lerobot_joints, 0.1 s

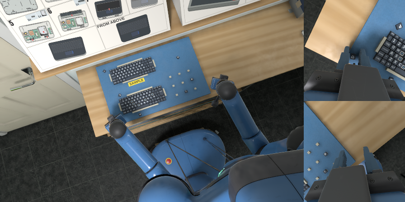R joints -14 -14 123 -17 -91 42, 416 -200 113, 37 -22 -90, -51 -86 0, 45. L joints 24 -13 108 1 -73 -4, 413 357 30, 36 13 -92, 35 -94 0, 26. Torso joints 790. Base. Camera 216 192 1342, 17 -4 -98, -32 -95 -2
{"right_j1.pos": -14.1, "right_j2.pos": -13.7, "right_j3.pos": 123.3, "right_j4.pos": -17.4, "right_j5.pos": -90.9, "right_j6.pos": 41.6, "right_grip.pos": 48, "left_j1.pos": 23.9, "left_j2.pos": -12.6, "left_j3.pos": 108.2, "left_j4.pos": 1.5, "left_j5.pos": -73.3, "left_j6.pos": -3.9, "left_grip.pos": 28, "t1.pos": 790.3, "forward.pos": 0.0, "left.pos": 0.0, "turn_left.pos": 0.0}

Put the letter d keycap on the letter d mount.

{"right_j1.pos": -14.1, "right_j2.pos": -13.7, "right_j3.pos": 123.3, "right_j4.pos": -17.4, "right_j5.pos": -90.9, "right_j6.pos": 41.6, "right_grip.pos": 48, "left_j1.pos": 23.9, "left_j2.pos": -12.5, "left_j3.pos": 108.0, "left_j4.pos": 1.5, "left_j5.pos": -73.1, "left_j6.pos": -3.9, "left_grip.pos": 0, "t1.pos": 790.3, "forward.pos": 0.0, "left.pos": 0.0, "turn_left.pos": 0.0}
